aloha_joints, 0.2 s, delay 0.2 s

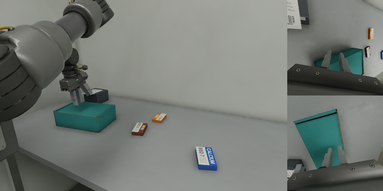R joints 115 -1 -114 91 -65 18 93, 532 -12 132, 12 0 -99, -99 0 -12, 17. L joints 102 9 -120 56 -40 36 -48, 709 58 118, 13 -48 -87, -41 -82 40, 25. Torso joints 636. Base. Camera -129 -592 403, 89 34 -29, 35 -94 -4
[1.778, 0.163, -2.086, 0.973, -0.707, 0.621, -0.843, 0.22, 2.002, -0.019, -1.994, 1.595, -1.136, 0.306, 1.616, 0.16, 0.636, 0.000, 0.000, 0.000]

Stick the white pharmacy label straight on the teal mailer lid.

[1.755, 0.338, -1.968, 1.132, -0.654, 0.453, -0.536, 0.60, 2.002, -0.020, -1.994, 1.596, -1.136, 0.305, 1.617, 0.00, 0.635, 0.000, 0.000, 0.000]
